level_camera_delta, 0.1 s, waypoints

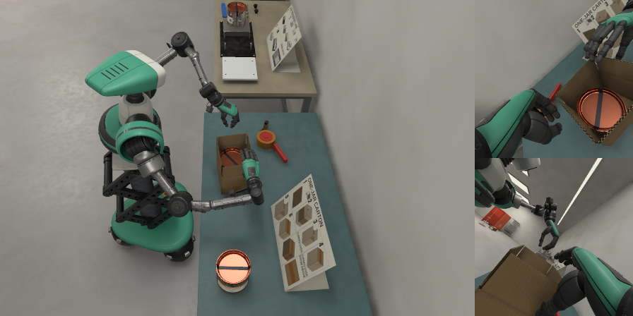R 77 1218 980, -13 65 75, -12 -76 64, 96, tips 15 -12 123, 21 106 124, 4 107 125, -13 107 122, -28 105 102. L 6 1173 1188, -1 100 0, -100 -1 7, 8, tips 15 -35 124, 21 -58 125, 4 -59 125, -13 -59 122, -27 -61 109. Base. Camera 2209, 3 77 64, 100 -4 0

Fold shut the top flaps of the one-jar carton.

R499499500500500500499t500501500i500499501m500500500l500500500 L496500520500481500496t499500500i499500500m500502500r500499500l500500500 B500500501
